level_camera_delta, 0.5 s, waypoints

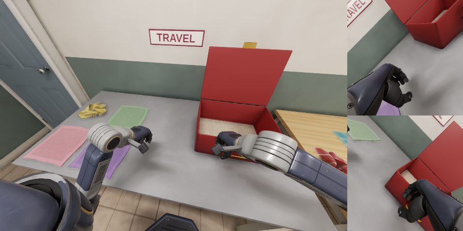R 194 431 249, 0 100 2, -3 -2 100, 28, tips 15 25 124, 21 68 126, 4 68 125, -12 69 121, -27 70 109. L -131 470 308, 2 100 5, -39 5 -92, 28, tips 15 -25 124, 21 -68 125, 5 -69 125, -12 -69 121, -27 -71 110. Base. Head 12 43. Camera 1406, 0 68 73, 100 0 0

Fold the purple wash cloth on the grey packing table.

R482573492509497501501t499500500i500500500m500499500r500500501l499500500 L601534476503507498501t500500500i500500500m499500500r500500500l500500500
